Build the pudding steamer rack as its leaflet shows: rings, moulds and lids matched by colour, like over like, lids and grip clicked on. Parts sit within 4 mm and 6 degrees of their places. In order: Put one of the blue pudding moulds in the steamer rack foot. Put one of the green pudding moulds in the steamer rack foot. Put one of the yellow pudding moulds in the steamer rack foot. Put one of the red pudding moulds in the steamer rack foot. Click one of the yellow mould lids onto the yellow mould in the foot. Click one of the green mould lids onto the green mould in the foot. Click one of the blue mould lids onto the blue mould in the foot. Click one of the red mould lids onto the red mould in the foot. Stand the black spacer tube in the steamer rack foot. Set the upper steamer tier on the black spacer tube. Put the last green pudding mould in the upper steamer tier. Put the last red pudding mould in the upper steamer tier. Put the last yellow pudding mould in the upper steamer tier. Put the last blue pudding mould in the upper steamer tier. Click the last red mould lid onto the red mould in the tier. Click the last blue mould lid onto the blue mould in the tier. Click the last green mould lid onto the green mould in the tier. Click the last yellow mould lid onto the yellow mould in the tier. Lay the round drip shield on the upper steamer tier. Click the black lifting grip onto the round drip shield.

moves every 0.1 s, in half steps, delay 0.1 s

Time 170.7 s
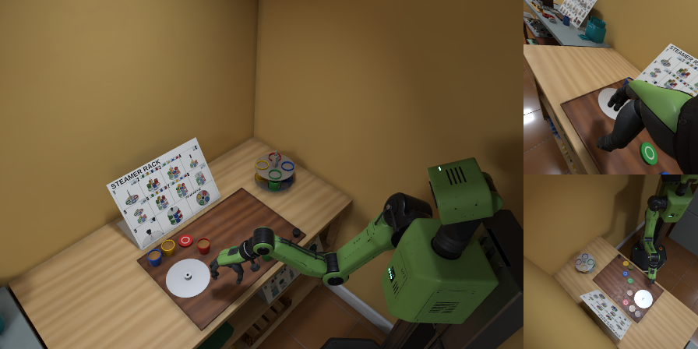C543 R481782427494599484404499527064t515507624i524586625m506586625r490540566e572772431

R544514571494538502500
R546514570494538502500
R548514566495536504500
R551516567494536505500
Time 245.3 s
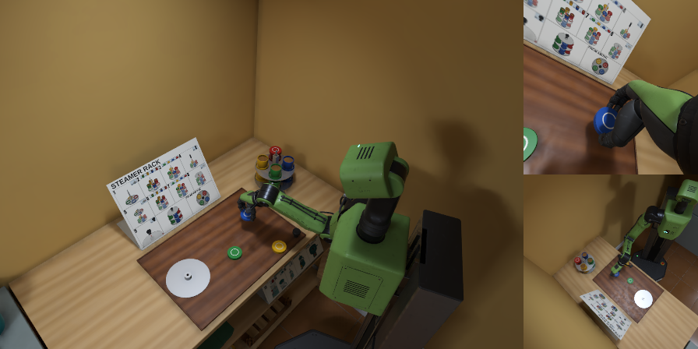C543 R497790505500600500444500583052t515513624i524580625m506581625r490542556e576772472

R503500500 B500500435
B500500430
R500500500500502500500 B500500430
B500500434
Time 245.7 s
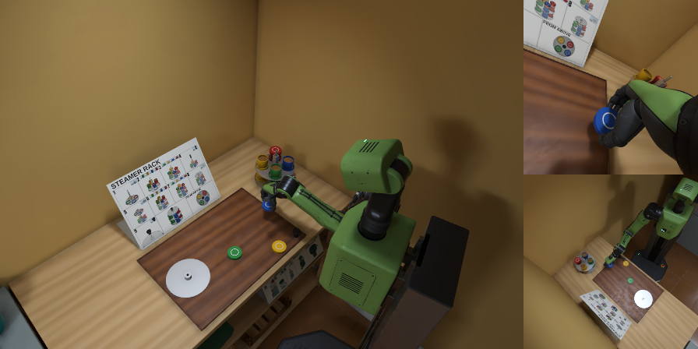C543 R521790520500600500461500592052t515513624i524580625m506581625r490542556e591772472

B500500442
B500500455
R499498498 B500500471
B499500487
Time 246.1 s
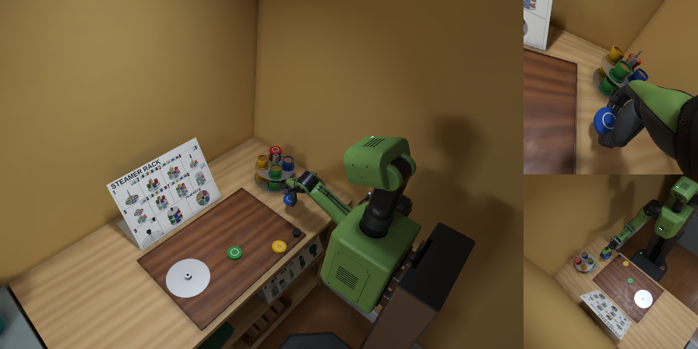C543 R541790528500600500476500597052t515513624i524580625m506581625r490542556e605772469

R497500500500498500500 B490500498
R497500500 B476500502
B464500501
B463500500
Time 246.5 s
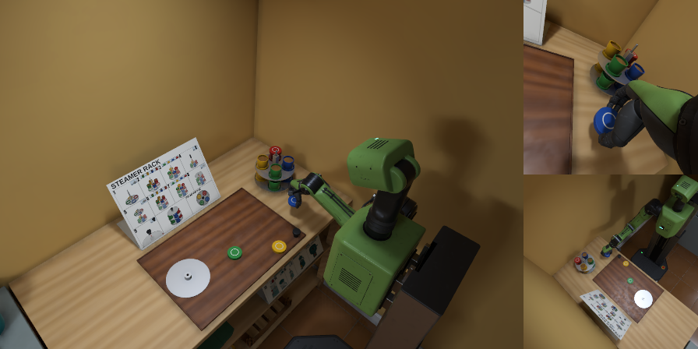C543 R547791525500600500477500597052t515513624i524580625m506581625r490542556e610772466

B473500500
B489500504
B499500516
B502500534
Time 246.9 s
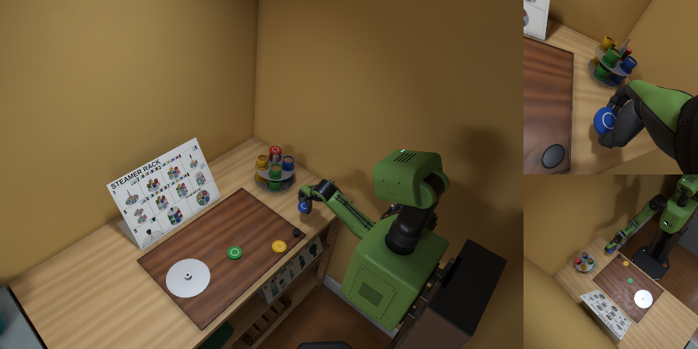C543 R554790517500600500476500597052t515513624i524580625m506581625r490542556e618772458

R497500500 B501500549
B500500555
B500500550
B500500537
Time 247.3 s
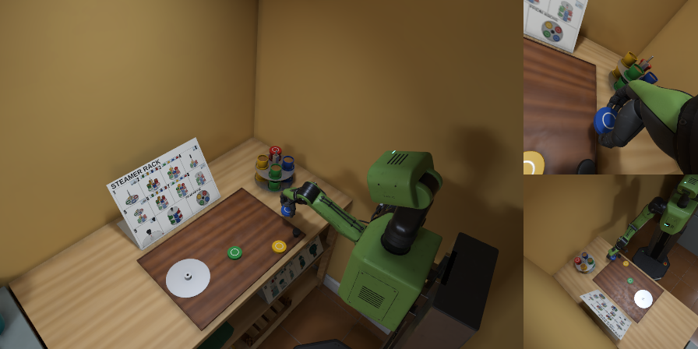C543 R534790511500600500463500593052t515513624i524580625m506581625r490542556e608772461

B500500517
R503498500
hold
hold
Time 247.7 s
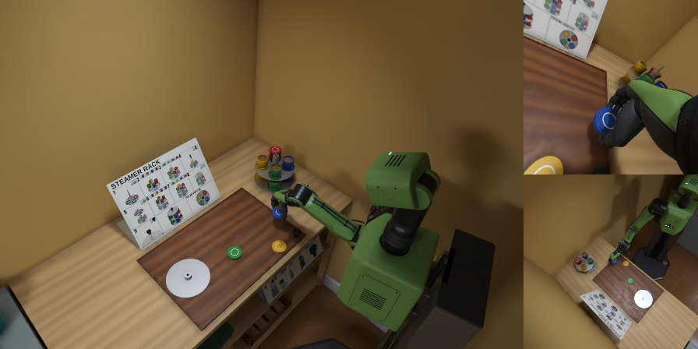C543 R528790508500600500458500591052t515513624i524580625m506581625r490542556e602772462

hold
hold
R500500500
hold
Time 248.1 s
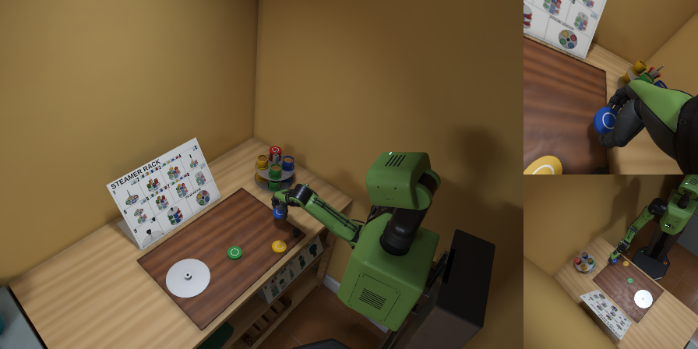C543 R528790508500600500458500591052t515513624i524580625m506581625r490542556e602772462

hold
R499494513500506500500
R501488529500512500500
R505480551500520500500
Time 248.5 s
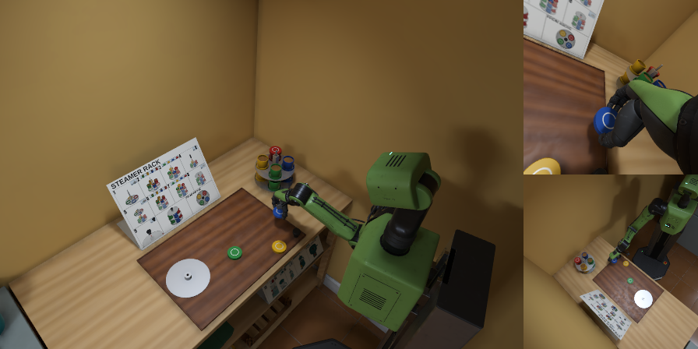C543 R529789510500600500461500592052t515513624i524580625m506581625r490542556e602772463

R508476569500528500500
R512470581500534500500
R514468584500536500500
R519468585500536500500
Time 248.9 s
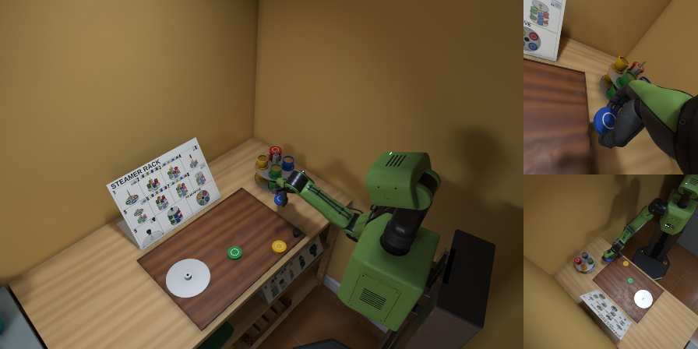C543 R530784524500600500481500598052t515513624i524580625m506581625r490542556e598767471

R525468586502534499500
R530468589502534499500
R533468593502534499500
R531472596501530502500
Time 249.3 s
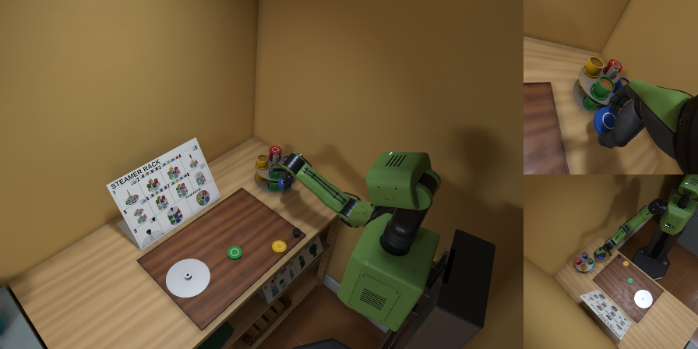C543 R535778543501600500507500600052t515513624i524580625m506581625r490542556e593758482

R527476602503522500500
R520484602502512499500
R516488600
R507494591503496500500
